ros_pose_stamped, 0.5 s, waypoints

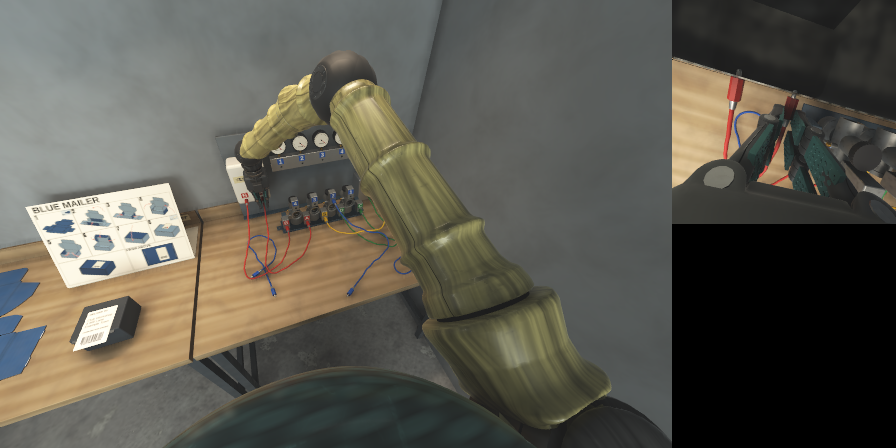R 937 40 160, 14 0 -99, 3 -100 1, 12. Base. Head -17 44. Camera 128 -25 759, 69 -21 -69, -29 -96 0
pose: {position: {x: 0.9374, y: 0.0400, z: 0.1602}, orientation: {x: 0.997, y: 0.015, z: 0.069, w: 0.002}}
gripper: {position: 0.0125}
base: {forward: 0.0000, left: 0.0000, turn_left: 0.000}
head: {pan: -0.295, tilt: 0.767}

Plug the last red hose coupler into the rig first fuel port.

pose: {position: {x: 0.9508, y: 0.0403, z: 0.1653}, orientation: {x: 0.997, y: 0.016, z: 0.081, w: 0.000}}
gripper: {position: 0.0000}
base: {forward: 0.0001, left: 0.0000, turn_left: 0.000}
head: {pan: -0.294, tilt: 0.767}
